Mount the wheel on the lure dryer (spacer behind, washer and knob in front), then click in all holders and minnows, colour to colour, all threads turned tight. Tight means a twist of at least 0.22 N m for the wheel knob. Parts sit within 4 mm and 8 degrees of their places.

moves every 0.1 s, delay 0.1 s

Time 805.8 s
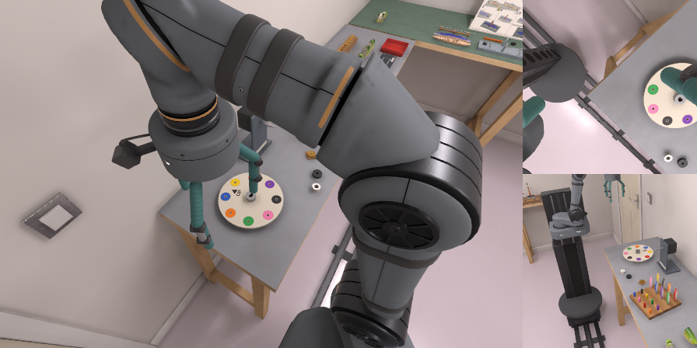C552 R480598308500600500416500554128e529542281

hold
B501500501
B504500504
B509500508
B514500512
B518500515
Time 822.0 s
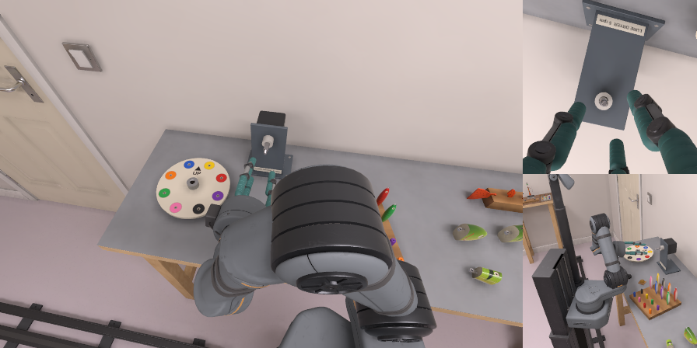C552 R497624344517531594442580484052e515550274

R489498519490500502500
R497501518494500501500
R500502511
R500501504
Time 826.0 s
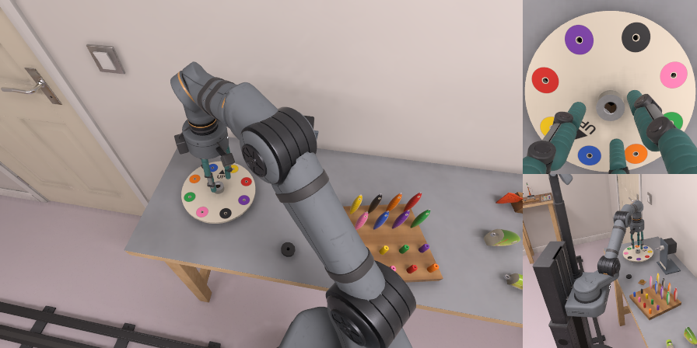C552 R468648360500600500485500401052e506568315

R500504500500505499500
R500510500500509499492
R500517500500511500500
R500521500500511500500
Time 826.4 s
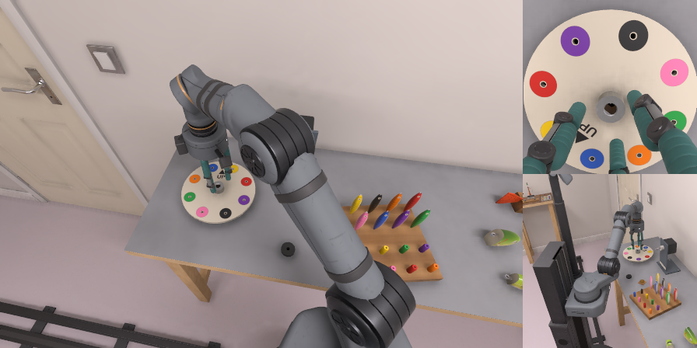C552 R467650360500600500479500402051e505569315

R501517500500507500500
R500511500500503500460
R500505500501501500460
R500503500500500500460
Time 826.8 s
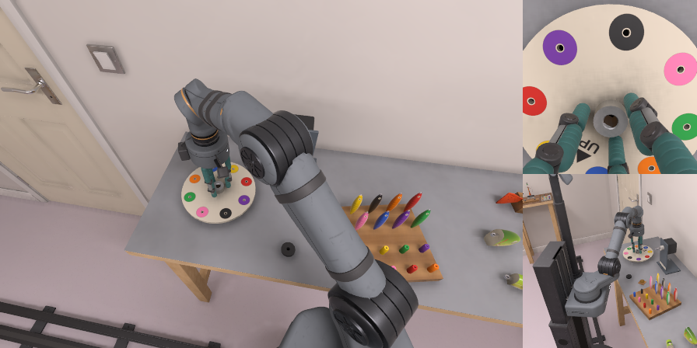C552 R468657360501600500468500405041e505571316

R500501500
hold
hold
R500496500
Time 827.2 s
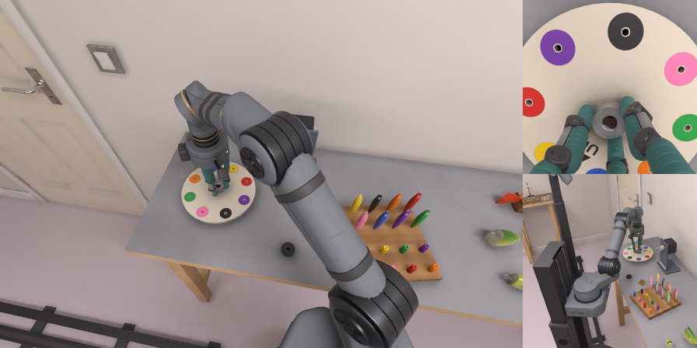C552 R467657360501600500468500405033e505571317

R500490500
R502484500501500500500
R505480498503500500500
R512476495509500499500
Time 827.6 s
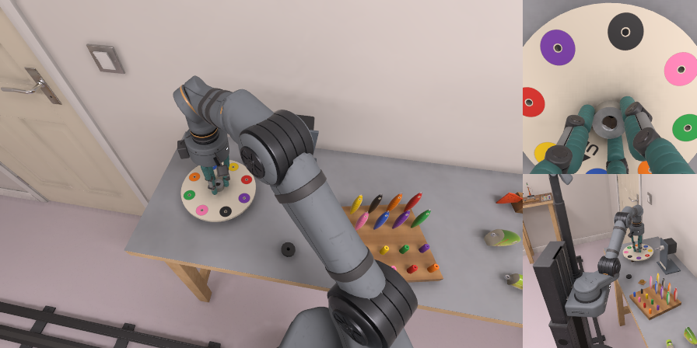C552 R468654360501600500468501405033e505569316

R518475492515501497500
R520475489518501496500
R518477488519501496500
R517478487520502496500
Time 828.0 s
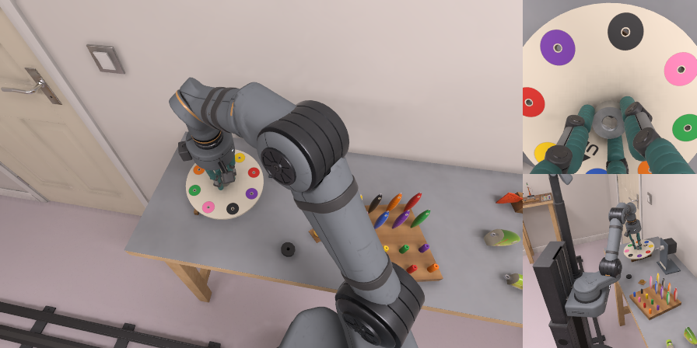C552 R474644357504598521467521408033e513556303

R516478485520502496500
R516479483520502496500
R516481482520502496500
R518484482520501497500
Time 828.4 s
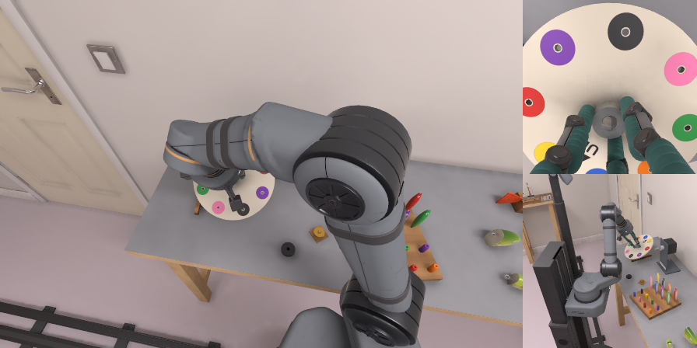C552 R482635351509586550467550420033e522547288

R521487483520501497500
R525490486520502497500
R527493490520502497500
R529496494520502497500
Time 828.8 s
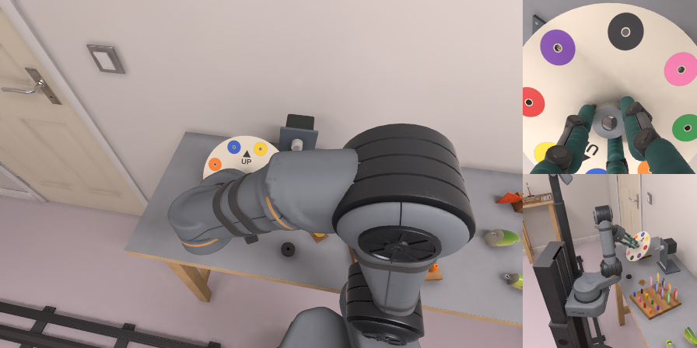C552 R491629343513566574469573440033e527544278

R531497498520502497500e486508492
R531497502520502497500e483515494
R531498505520502498500
R531498508521501498500e478527494
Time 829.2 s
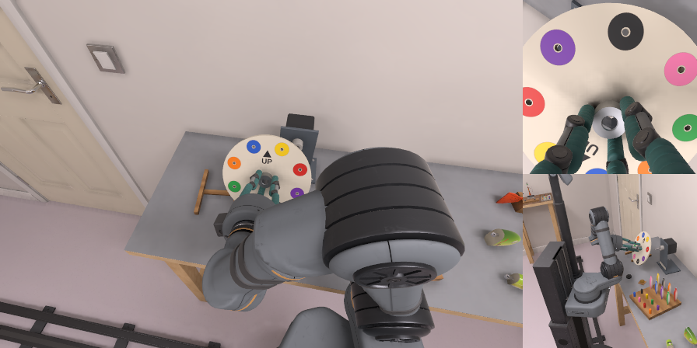C552 R504627342516540590471589466033e522547274

R529497510521501497500e482535497
R527498513518501498500e484536504
R522499515515500499500e487532510
R514500514510500499500e493521512
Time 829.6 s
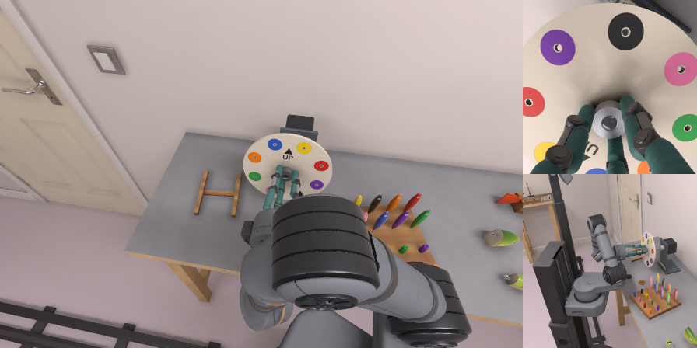C552 R516627347518510598474596495033e512562274

R508500511e501511510
R504499506e504503506
Re501501502
R500499500501500499500
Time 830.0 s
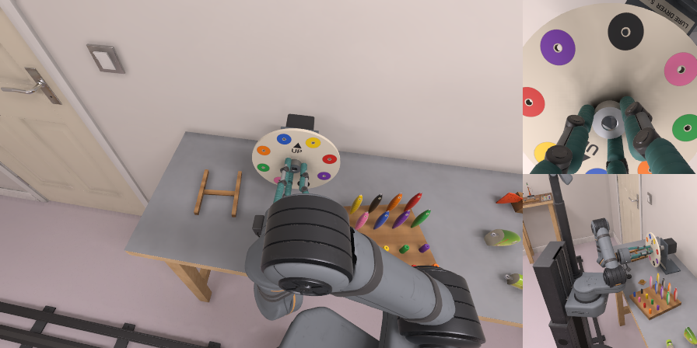C552 R521626352518501598475597504033e512567278

hold
hold
hold
hold
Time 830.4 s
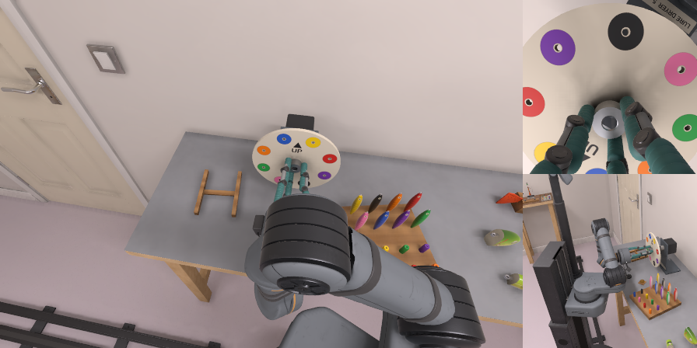C552 R521626352518500598475597504033e512568278

hold
R500499500
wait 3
R500499501
R500499503e505500502
R500500505e507502503
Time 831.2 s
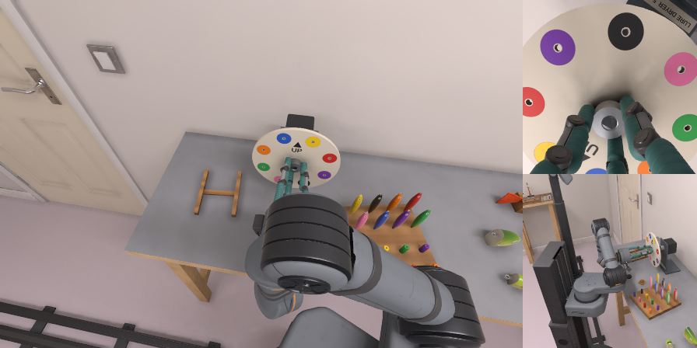C552 R521626352518500598475597504033e512567278

R501500505e507502503
R502499506
R502499507
R502500508
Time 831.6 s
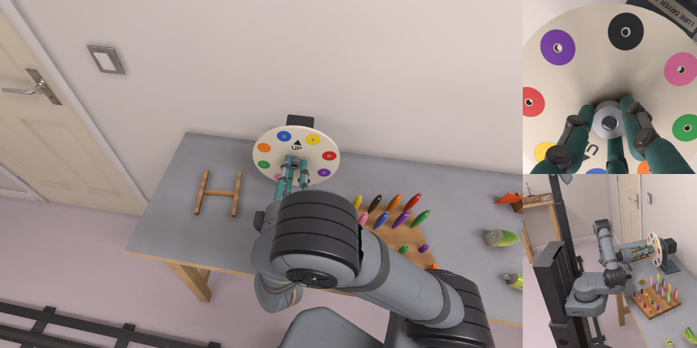C552 R521627355518500598475597505033e515568280

R501500508
R501499507
R501499507
R502499508
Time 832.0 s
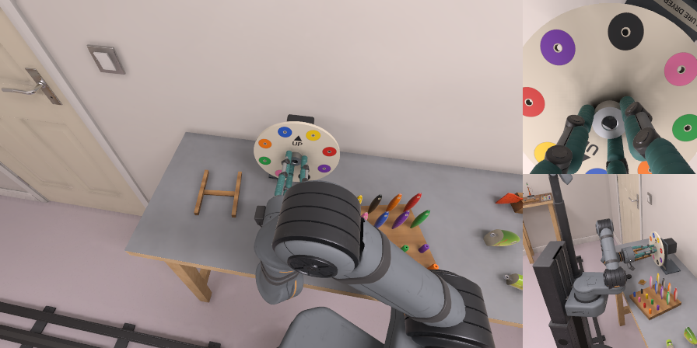C552 R522627358518500598475597504033e516568283

R502499512
R502499511
R501498509
R501498506
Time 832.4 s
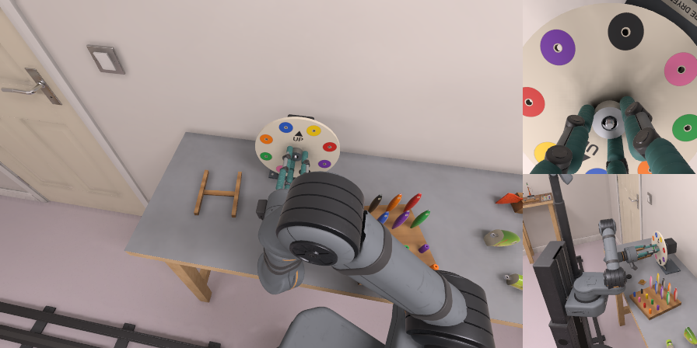C552 R523627362518500598475597504033e517568286

R501498504
R500499502
hold
hold
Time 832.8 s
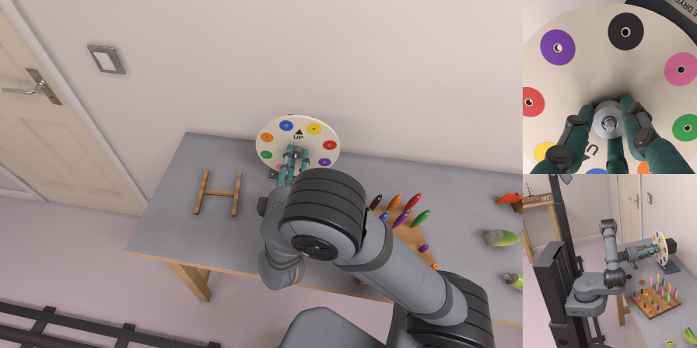C552 R523627364518500598475597504033e518568287

R500499502500500500516
hold
hold
hold
hold
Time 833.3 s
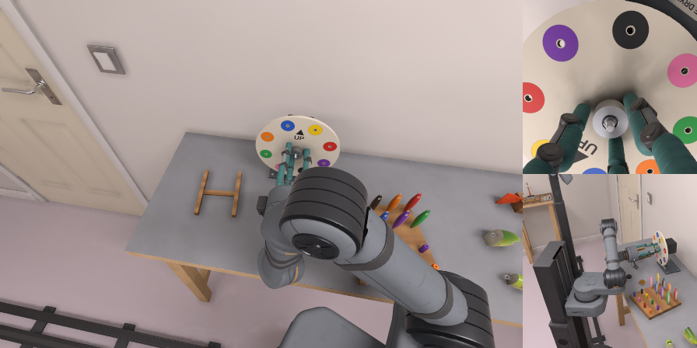C552 R523627364519500598475597504047e518568288

hold
R500500496
R498500490
R496500483497500500500
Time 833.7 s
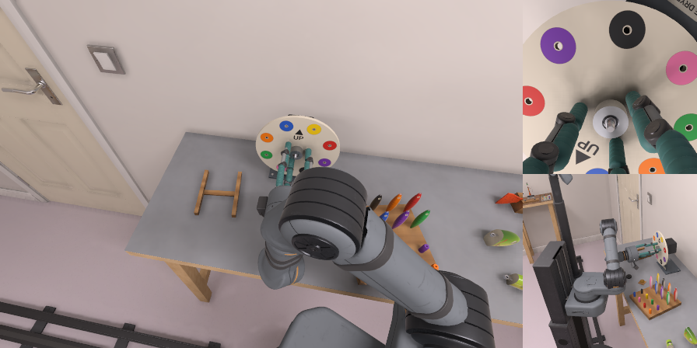C552 R523627364518500598475597504049e518568287

R495501476492500498500e509483477
R495503471485500496500e524473472
R496505471478500495500
R498506472474498494497
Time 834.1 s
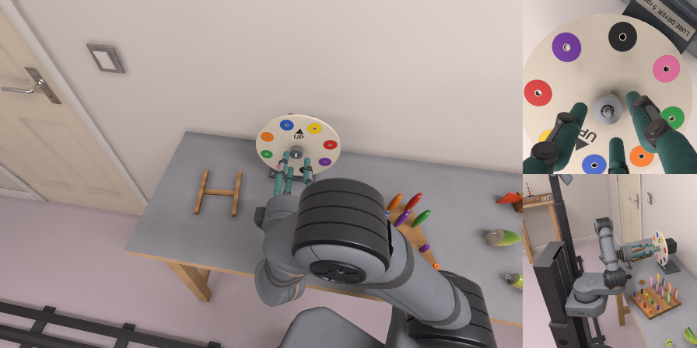C552 R521626354518511598478597493049e522561278

R501507473472497494500
R507506474472496494500
R514505477472495495500
R520506480473494496500
